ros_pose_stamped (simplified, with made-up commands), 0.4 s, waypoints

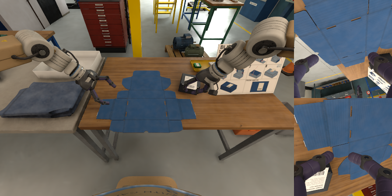R 491 -201 166, 24 34 -91, 6 93 37, 22, tips 0 -23 144, 0 16 144. L 486 178 151, 5 -58 -81, 97 -18 19, 80, tips 0 49 146, 0 -48 146. Base. Head 0 49. Camera 100 0 565, 66 0 -75, 0 -100 0
right_pose: {position: {x: 0.4914, y: -0.2012, z: 0.1658}, orientation: {x: 0.053, y: 0.975, z: 0.181, w: 0.115}}
right_gripper: {position: 0.0223}
right_thumb: {thumb_x: 0.0000, thumb_y: -0.0230, thumb_z: 0.1442}
right_index: {index_x: 0.0000, index_y: 0.0159, index_z: 0.1438}
left_pose: {position: {x: 0.4864, y: 0.1777, z: 0.1510}, orientation: {x: 0.750, y: 0.586, z: -0.168, w: 0.258}}
left_gripper: {position: 0.0801}
left_thumb: {thumb_x: 0.0000, thumb_y: 0.0489, thumb_z: 0.1456}
left_index: {index_x: 0.0000, index_y: -0.0478, index_z: 0.1463}
base: {forward: 0.0000, left: 0.0000, turn_left: 0.000}
head: {pan: 0.001, tilt: 0.850}

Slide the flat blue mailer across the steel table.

right_pose: {position: {x: 0.5203, y: -0.2002, z: 0.1360}, orientation: {x: 0.064, y: 0.963, z: 0.220, w: 0.144}}
right_gripper: {position: 0.0394}
right_thumb: {thumb_x: 0.0000, thumb_y: -0.0283, thumb_z: 0.1464}
right_index: {index_x: 0.0000, index_y: 0.0278, index_z: 0.1465}
left_pose: {position: {x: 0.5082, y: 0.1859, z: 0.1233}, orientation: {x: 0.640, y: 0.680, z: -0.195, w: 0.301}}
left_gripper: {position: 0.0804}
left_thumb: {thumb_x: 0.0000, thumb_y: 0.0490, thumb_z: 0.1456}
left_index: {index_x: 0.0000, index_y: -0.0482, index_z: 0.1463}
base: {forward: 0.0000, left: -0.0001, turn_left: 0.000}
